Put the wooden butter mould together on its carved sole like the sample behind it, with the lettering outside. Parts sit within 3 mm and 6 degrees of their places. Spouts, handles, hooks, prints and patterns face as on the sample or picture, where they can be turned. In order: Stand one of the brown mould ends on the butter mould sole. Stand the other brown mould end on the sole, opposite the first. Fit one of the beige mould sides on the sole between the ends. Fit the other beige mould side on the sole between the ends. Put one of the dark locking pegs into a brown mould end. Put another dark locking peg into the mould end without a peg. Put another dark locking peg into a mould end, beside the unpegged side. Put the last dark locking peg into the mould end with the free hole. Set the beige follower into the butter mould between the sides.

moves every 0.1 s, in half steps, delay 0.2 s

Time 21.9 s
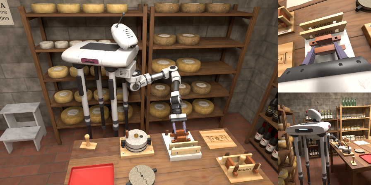C530 R573714481508571430401499487059e576654611

R565444504500470500500e497496503
R585476506498460501500e503508497
R589490507498456501500e504502489
R587498509500456500500
R586500510502458499500
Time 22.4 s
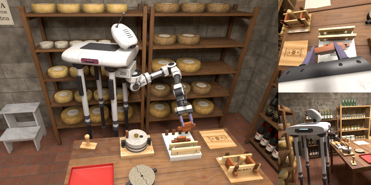C530 R589699482526571435408499462059e574647611

R586500510502458499500
R586500510500458500500
R584500509499458498500
R584500511499458498500
R584500511500458500500
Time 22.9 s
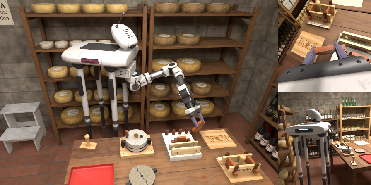C530 R611699485547572449427499431059e575646604

R581500511500458500500
R581500511502456499500
R581500511502456499500
R581498511500458500500
R581500514500458500500
